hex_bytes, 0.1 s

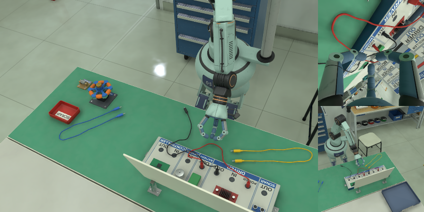R 113 1079 747, -28 68 -68, -22 -74 -64, 24, tips 0 -20 133, 18 10 132, -17 10 132. Base. Camera 1191, -7 75 66, 100 9 0

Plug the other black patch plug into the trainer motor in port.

74072975791185A729D44800800800800800800800800800800800800
